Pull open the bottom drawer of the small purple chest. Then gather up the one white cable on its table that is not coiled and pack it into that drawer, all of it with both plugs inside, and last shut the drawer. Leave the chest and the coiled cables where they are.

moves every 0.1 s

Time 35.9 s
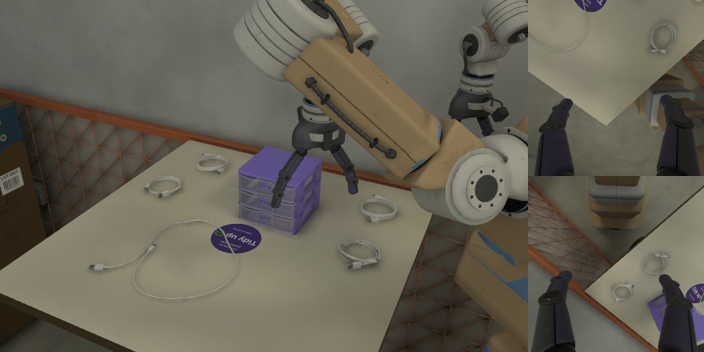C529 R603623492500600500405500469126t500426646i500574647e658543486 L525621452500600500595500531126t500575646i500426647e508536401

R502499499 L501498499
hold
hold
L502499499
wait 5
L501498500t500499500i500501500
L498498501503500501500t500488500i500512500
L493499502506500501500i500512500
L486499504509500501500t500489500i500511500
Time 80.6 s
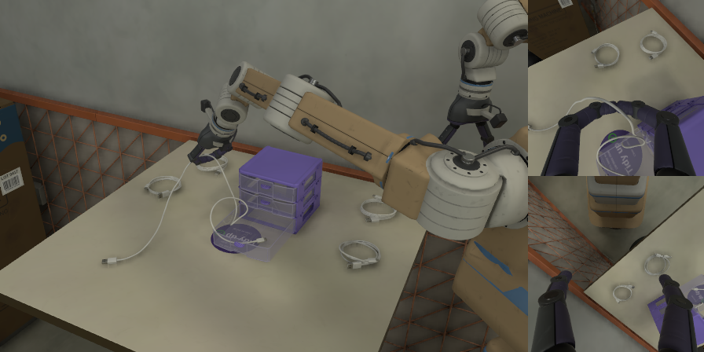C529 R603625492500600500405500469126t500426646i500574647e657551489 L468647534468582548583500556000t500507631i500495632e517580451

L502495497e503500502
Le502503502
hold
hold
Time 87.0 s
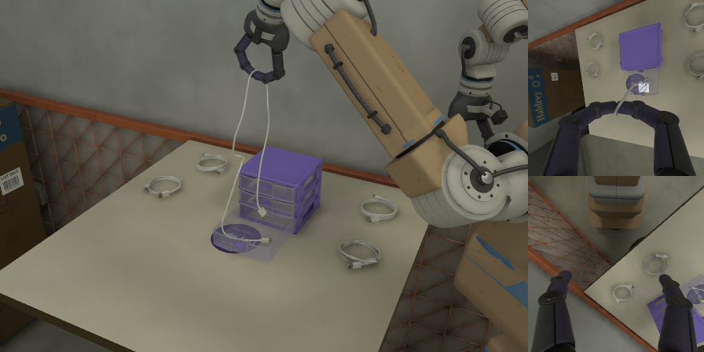C529 R603625492500600500405500469126t500426646i500574647e657550489 L498586508479591536577538449000t500507631i500495632e523536431

L508498500493530511500
L508499500492534513500
L509500500491536513500t500496497i500507496e508495501
L508502500491535512500t500495497i500508496
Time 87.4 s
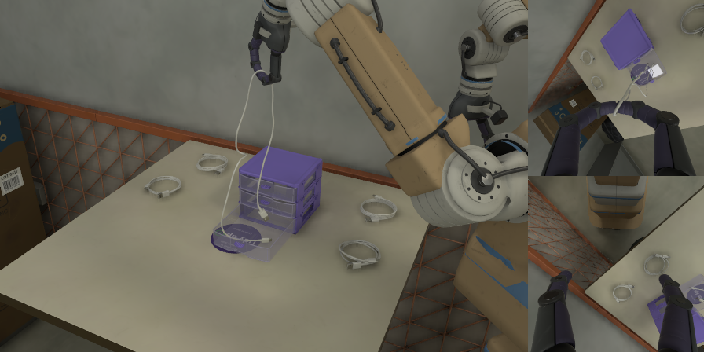C529 R603625492500600500405500469126t500426646i500574647e657550489 L501587508480591536536541416000t500507631i500495632e525534430

L508505500492534511500i500508495
L506510500492532510500i500509495
R501499499 L504516499491530509500
L503521498491528508500
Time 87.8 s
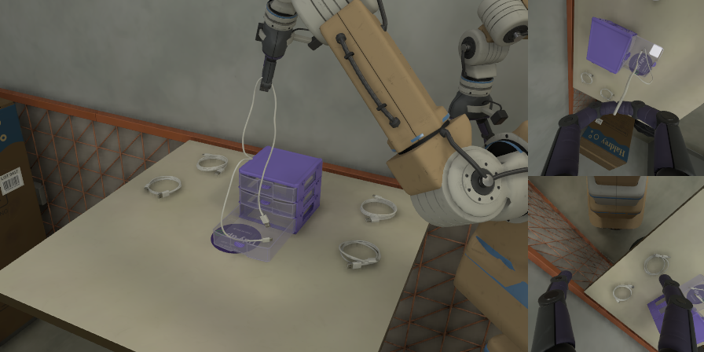C529 R603625492500600500405500469126t500426646i500574647e656550489 L503592508483593533485530406000t500507631i500496632e525534431

L503522499492526507500
L502523499492525506500e495512510
L502523498492523505500e494515512
L502522499493521504500e494515511
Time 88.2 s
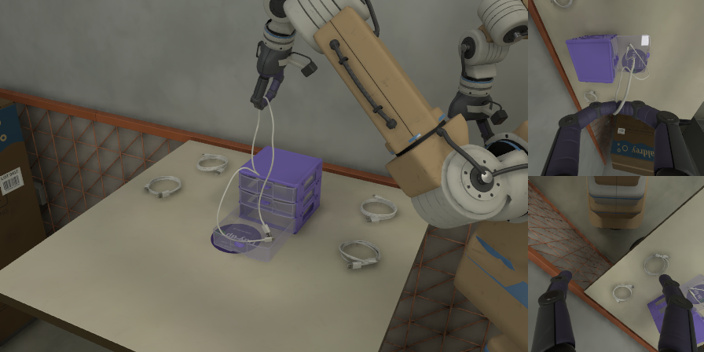C529 R603625492500600500405500469126t500426646i500574647e656550489 L503603508485595527448516416000t500507631i500496632e523538434

L502520499494519503500e496513510
L502517499495516503500i500508495e498511509
L502513499497512502500t500496498i500507496
L502507499498508501500
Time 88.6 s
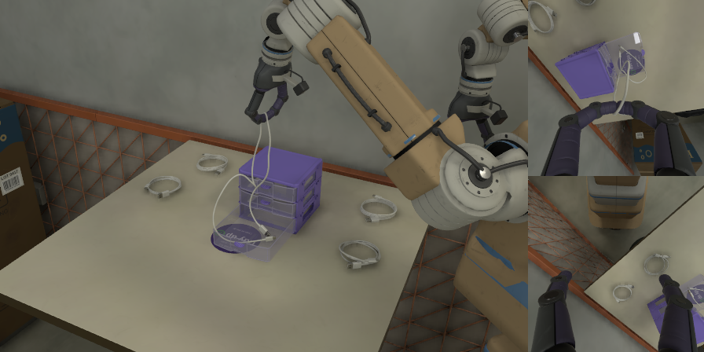C529 R603625492500600500405500469126t500426646i500574647e656550489 L503611508488596524429508430000t500507631i500495632e521542437

L501503498
hold
hold
hold
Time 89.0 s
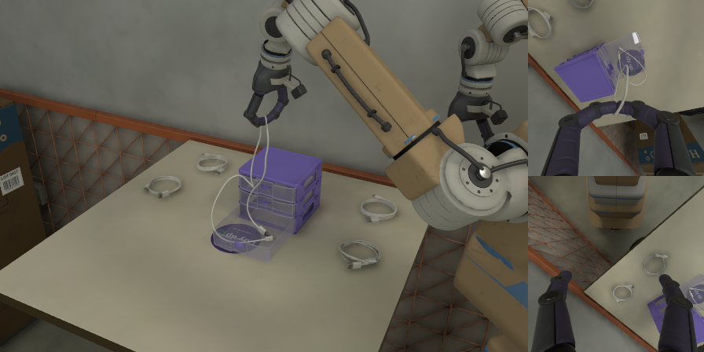C529 R603625492500600500405500469126t500426646i500574647e657550489 L503612508488597523427507432000t500507631i500495632e521542437

hold
L502498499
hold
hold
